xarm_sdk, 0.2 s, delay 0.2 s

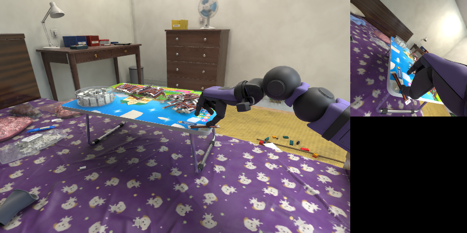R 391 -135 248, 41 -14 -90, 85 -30 44, 17, tips 15 22 122, 15 72 123, 6 36 87, -9 31 78, -18 32 71. Base. Camera 244 413 494, 37 -84 -40, -92 -40 -1
arm.set_servo_cartesian([390.8, -134.7, 247.9, 154.2, -0.2, 70.5])
arm.set_gripper_position(153)
arm.move_thumb(14.9, 22.4, 122.4)
arm.move_index(15.1, 71.9, 123.1)
arm.move_middle(6.3, 36.4, 87.3)
arm.move_ring(-8.6, 31.3, 78.4)
arm.move_little(-18.5, 32.3, 70.6)
base.move(0.0, 0.0, 0.0)

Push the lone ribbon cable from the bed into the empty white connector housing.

arm.set_servo_cartesian([389.9, -134.7, 264.7, 154.3, -0.1, 70.5])
arm.set_gripper_position(26)
arm.move_thumb(15.3, 33.4, 119.2)
arm.move_index(16.0, 58.7, 121.1)
arm.move_middle(6.3, 34.4, 83.3)
arm.move_ring(-8.7, 30.3, 74.4)
arm.move_little(-17.5, 31.3, 67.6)
